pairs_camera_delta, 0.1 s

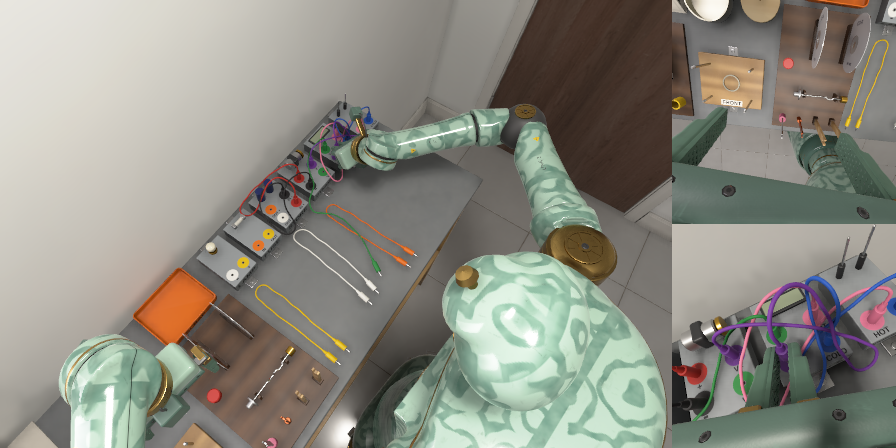R 8 -196 1102, -44 -18 88, 78 -56 28, 11. L -226 250 612, -1 45 89, 67 -66 34, 110. Base. Camera 974, 0 -45 -89

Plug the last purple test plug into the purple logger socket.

R: position x=+1 y=+5 z=+9 rotation rx=+0.0 ry=-0.1 rz=+0.1 grip=-11 | L: position x=+0 y=+0 z=+0 | base forward=+0 left=+0 turn_left=+0.0
